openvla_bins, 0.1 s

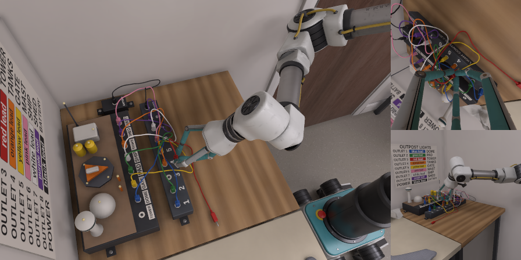R -43 76 772, -61 36 70, 33 92 -19, 4, tips 0 -11 199, 3 2 198, -9 6 199. Base. Camera 802, 5 -51 -86

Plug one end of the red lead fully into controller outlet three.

124 134 126 128 128 128 0 128 128 128 128 128 128 128 128 128 128 128 128
